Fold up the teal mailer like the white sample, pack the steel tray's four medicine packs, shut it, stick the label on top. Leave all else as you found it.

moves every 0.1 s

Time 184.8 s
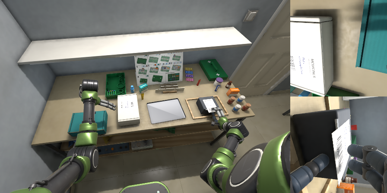C552 R623711377487526596497403526022t500479646i512519646m488519646e571656268 L432690367535594504406535496126t500575645i512426647m488426647e438648281 E492552

Rt500505500i500496500m500495500
Rt500505500i500495500m500495500
Rt500505500m500496500
Rt500505500i500495500m500495500
Rt500505500i500495500m500495500
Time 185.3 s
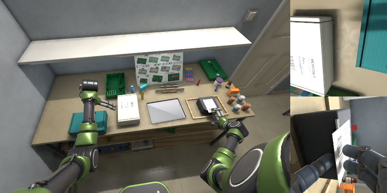C552 R623711377487526596497403526008t500487646i512513646m488512646e571656268 L432691367535594504406535496126t500575645i512426647m488426647e438648281 E492552

Rt500505500i500495500m500495500
Rt500505500i500495500m500495500
Rt500505500i500495500m500495500
Rt500504500i500495500m500495500
Rt500503498i500498499m500497499
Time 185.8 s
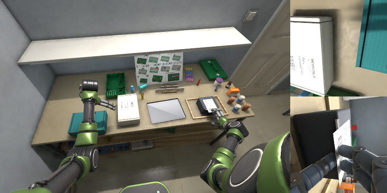C552 R623711377487526596497403526000t500492646i512508647m488508647e571656268 L432690367535594504406535496126t500575645i512426647m488426647e438648281 E492552

Rt500509495i500494496m500493496
Rt500515491i500490494m500489494
Rt500516492i500489495m500488494
hold
Rt500514493
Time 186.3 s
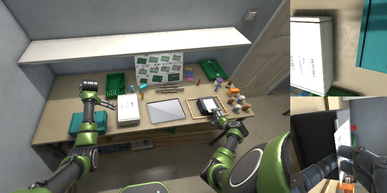C552 R623711377487526596497403526000t500494644i512507646m488507646e571656268 L432691367535594504406535496126t500575645i512426647m488426647e438648281 E492552

R499498497i500489495
R500492494
R500484490 L501501502
R501473487 L506509519499503502500
R501463485t500511494m500488494 L511517535498506504500
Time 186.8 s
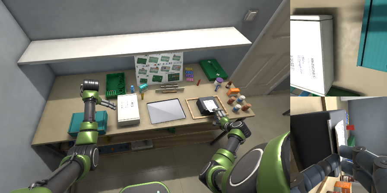C552 R623706374487526596497403526000t500495644i512507646m488507646e570657266 L433692369534594503406534497126t500575645i512426647m488426647e438647282 E492552

R501457487 L511516534499506505500
R497458489 L508511523499504503500
R476465491502500500500
R451473492504499500500
R429482493
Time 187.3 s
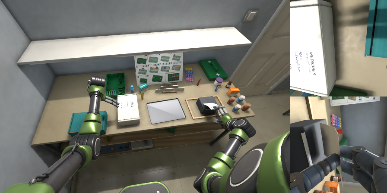C553 R615693371487525596497403524000t500495644i512507646m488507646e563659260 L435696377531595500405531500126t500575645i512426647m488426647e440641290 E492552

R419489494502499500500
R416494495
R416497496499499500500
R416498496499500500500
R416498495499500500500
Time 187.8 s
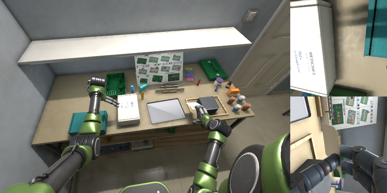C552 R583691370487525596496403525000t500495644i512507646m488507646e551660245 L435696377531595500405531501126t500575645i512426647m488426647e440641291 E492552

R416498495499500500500
R416498495499500500500
R416499495499500500500
R416499495499501500500
R416500494
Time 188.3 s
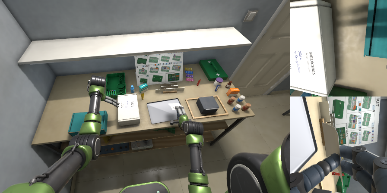C552 R550691368489527596496404527000t500495644i512507646m488507646e552659234 L435696377531595500405531501126t500575645i512426647m488426647e440641291 E492552

R416499494500502501500t500511495i500488494
R416499493
R416499493501502501500
R416499492501502500500
R415499492
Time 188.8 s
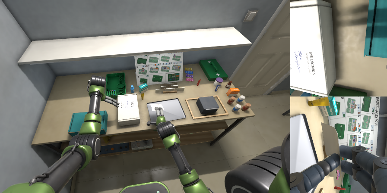C552 R518691366492527596497404527000t500495644i512507646m488507646e558659237 L435696377531595500405531501126t500575645i512426647m488426647e440641291 E492552

R415500492501502500500
R420499492
R441499494
hold
R487499497500500500500
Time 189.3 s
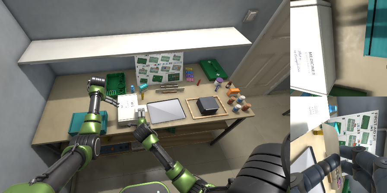C552 R493691364494526596498403526000t500495644i512507646m488507646e554660249 L436696377531595500405531501126t500575645i512426647m488426647e441641291 E492552

hold
hold
hold
hold
B500506500
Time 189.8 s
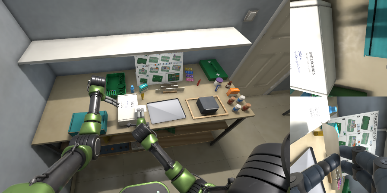C552 R493691364494526596498403526000t500495644i512507646m488507646e553660249 L435696377531595500405531501126t500575645i512426647m488426647e440641291 E492552

B500515500
B499527501
B499538501
Rt500510496m500487494 B499548502
B499556502
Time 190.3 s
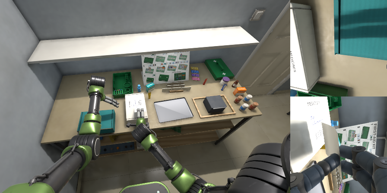C552 R492691364494526596498403526000t500494644i512507646m488506646e555660250 L435696377531595500405531501126t500575645i512426647m488426647e442641291 E492552

B498561502
B499565502
B499566502
B499566502
B498563502
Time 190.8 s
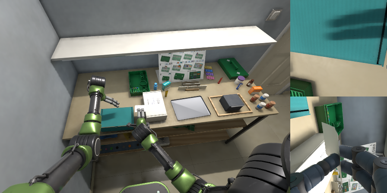C552 R493691364494526596498403526000t500494644i512507646m488506646e557660250 L436696377531595500405531501126t500575645i512426647m488426647e444641291 E492552

B498559502
B499553502
B499545501
B500535501
B499524501
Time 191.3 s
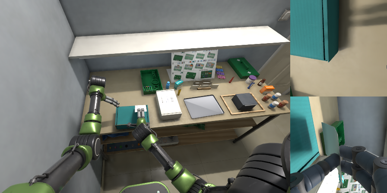C552 R494691364494526596497403526000t500494644i512507646m488506646e556660250 L437696377531595500405531501126t500575645i512426647m488426647e444641291 E492552

B500512500
hold
hold
hold
hold
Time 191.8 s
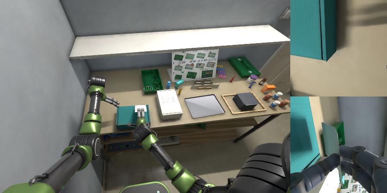C552 R492691364494526596498403526000t500494644i512507646m488506646e552660249 L435696377531595500405531501126t500575645i512426647m488426647e439641291 E492552

hold
hold
hold
hold
hold
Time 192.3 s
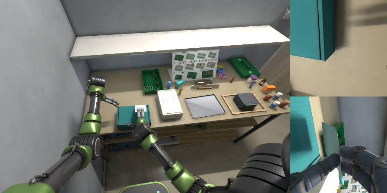C552 R493691364494526596498403526000t500494644i512507646m488506646e553660249 L436696377531595500405531501126t500575645i512426647m488426647e441641291 E492552

R489500498 L513513512500501500500
R476501496 L522526524500502500500
R465502495 L523526524
R463502495500500501500
R472501496
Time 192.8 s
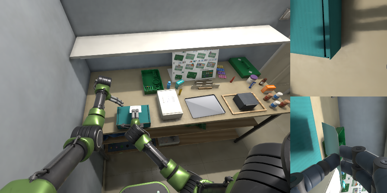C553 R483692362494526596498403526000t500494644i512507646m488506646e549660253 L441703384531595499405531502126t500575645i512426647m488426647e443635297 E492552

hold
hold
hold
hold
hold
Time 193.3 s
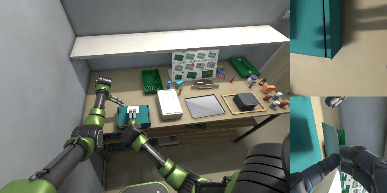C552 R480692362494526596499403526000t500494644i512507646m488506646e547660255 L442703384531595499405531502126t500575645i512426647m488426647e443635298 E492552

hold
hold
R499511500499500500500t500518491i500481490m500481490 L513503498
R499521501497499500500t500525485i500476486m500476486 L526507496
R499527502492499499500t500525484i500475485m500475485 L538511496
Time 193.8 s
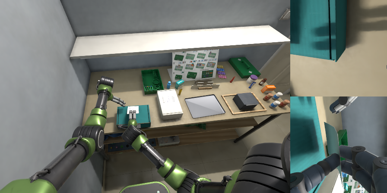C552 R480695362493527596498404527000t500495644i512506646m488506646e547660255 L446705384531595499405531502126t500575645i512426647m488426647e444635298 E492552

R500524501486499499500 L541513495500499500500
R501520499481500498500 L540516495
R501516498478500499500 L536519494
R500512497476500498500 L525515495
R500509496476500499500 L514510497
